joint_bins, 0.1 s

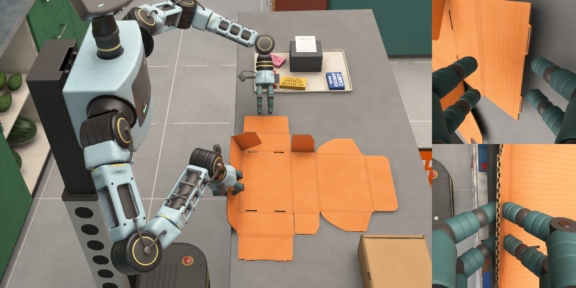R joints 19 52 -54 135 40 -68 64, 346 -79 921, 26 40 -88, 96 -2 28, 0, tips 18 -9 128, 19 4 127, -19 4 127, -19 -8 128. L joints 45 67 -65 84 120 -66 -92, 453 276 920, 0 -67 -74, 1 74 -67, 49, tips 18 33 131, 19 -33 131, -19 -33 131, -19 33 131. Torso joints 785. Base. Camera 405 -1112 2070, -7 73 -68, 100 4 -5

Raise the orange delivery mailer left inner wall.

128 128 128 128 128 128 128 0 128 128 128 128 128 128 128 128 128 128 128 128 132 129 123 129 130 129 127 113 128 128 128 128 128 128 128 128 128 128 128 128 128 128 128 128
